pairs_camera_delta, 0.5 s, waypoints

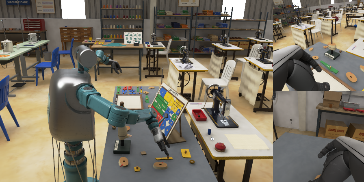R 174 327 1348, 54 82 16, -20 31 -93, 46, tips 15 5 125, 15 88 125, 6 43 74. L -144 -160 2039, 53 84 9, -39 34 -86, 18, tips 15 -24 124, 15 -70 125, 7 -43 74. Base. Camera 854, 1 -94 -33

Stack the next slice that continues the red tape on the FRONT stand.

R: position x=-62 y=+47 z=+3 rotation rx=-0.1 ry=-7.4 rz=-3.5 thumb thumb_x=+0 thumb_y=+0 thumb_z=+0 index index_x=+0 index_y=+0 index_z=+0 middle middle_x=+0 middle_y=+0 middle_z=-1 | L: position x=+0 y=+0 z=+0 index index_x=+0 index_y=+0 index_z=+0 middle middle_x=+0 middle_y=+0 middle_z=+0 | base forward=+0 left=+0 turn_left=+0.0
